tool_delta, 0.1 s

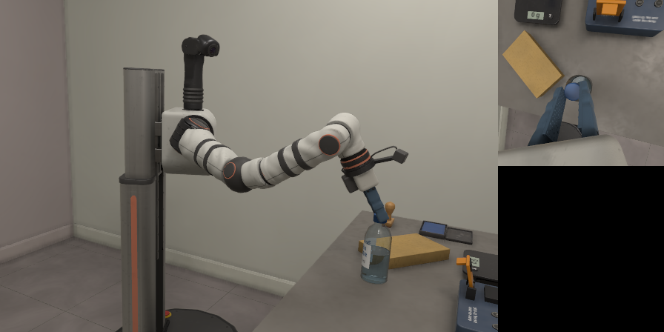R 305 287 906, 49 87 -2, -5 0 -100, 28. Camera 1197, 1 20 98, 100 -4 0

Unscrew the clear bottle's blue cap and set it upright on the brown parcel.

R500500500500500500493
